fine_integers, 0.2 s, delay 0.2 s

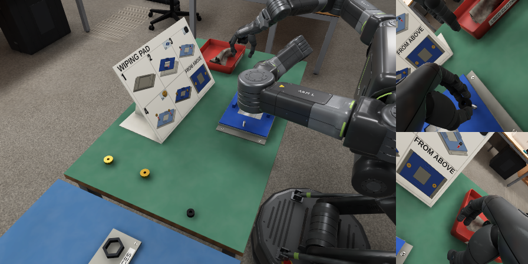R 514 -268 142, 0 0 -100, 100 -1 0, 50, tips 15 14 124, 24 79 125, 7 79 125, -10 41 66, -22 39 59. L 398 -186 70, 0 0 -100, -98 17 0, 13, tips 15 -32 124, 24 -58 126, 6 -62 125, -10 -43 56, -22 -42 51. Base. Camera 250 753 720, 29 -64 -71, -91 -42 0
51359,-26757,14204,22283,22115,28,5024,1463,1389,12426,2355,7881,12515,687,7945,12491,-950,4055,6623,-2152,3937,5908,39750,-18607,7004,-20189,24063,-47,1328,1523,-3212,12417,2355,-5833,12556,591,-6246,12508,-1015,-4300,5604,-2177,-4167,5101,0,0,0

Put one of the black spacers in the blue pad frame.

51348,-26753,14217,22280,22111,43,5040,1467,1396,12427,2349,7874,12512,685,7950,12487,-951,4059,6637,-2138,3931,5877,39698,-18607,5149,-20194,24066,-42,34,1591,-4207,12123,2241,-5243,12368,586,-5829,12373,-1027,-4327,5582,-2139,-4167,5102,3,0,2
